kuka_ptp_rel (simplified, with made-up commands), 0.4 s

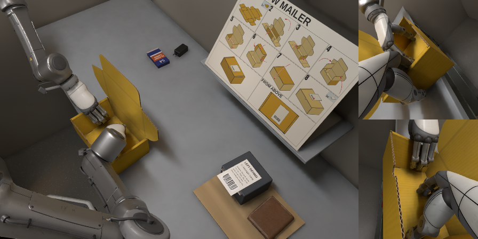R joints 45 46 -94 116 15 -38 49, 442 -43 807, -2 2 -100, 50 87 1, 86, tips 10 -1 133, 25 101 136, 6 102 134, -11 103 131. L joints 61 55 -117 116 -13 -24 53, 445 119 822, 28 5 -96, -10 100 2, 30, tips 17 -39 134, 25 -87 135, 7 -85 136, -12 -81 132. Torso joints 822. Base. Camera 312 -652 1772, 32 49 -81, 82 -57 -2

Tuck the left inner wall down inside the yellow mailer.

R: GRIP(84.8)
L: PTP_REL {A1 -0.28, A2 0.70, A3 0.33, A4 0.13, A5 -0.53, A6 0.52, A7 -0.12}
L: GRIP(26.0)
L: SET_thumb({thumb_x 0.6, thumb_y -3.5, thumb_z 0.1})
L: SET_index({index_x 0.4, index_y -2.8, index_z 0.3})
L: SET_middle({middle_x 0.2, middle_y -3.8, middle_z -1.0})
L: SET_ring({ring_x 0.1, ring_y -2.5, ring_z 0.0})
